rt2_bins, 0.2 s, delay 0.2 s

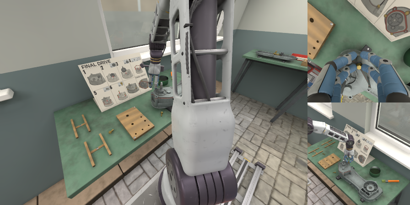R 773 -247 127, 2 7 -100, 66 -75 -4, 7, tips 18 -12 146, 18 11 146, -18 14 147, -18 -13 147. Base. Head -39 40. Camera 303 136 490, 59 -48 -64, -63 -77 0

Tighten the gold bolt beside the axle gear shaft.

0 128 123 128 125 127 43 255 128 127 129 128 131 129 128 130 129 128 126 129 128 128 128 128 128
